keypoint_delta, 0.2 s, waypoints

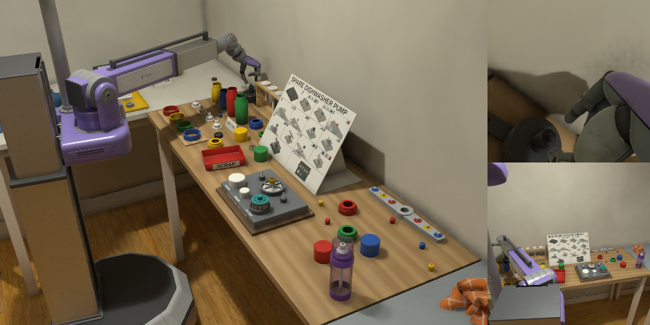R -8 915 2334, 0 100 0, 91 0 42, 17, tips 15 23 122, 15 72 123, 6 36 87, -8 31 79, -18 32 70. Base. Camera 1856, -2 50 87, 100 5 0

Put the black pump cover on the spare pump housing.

R497518503504501503496501499t500502500i500500500m500500500r500500500l500500500 B500500500
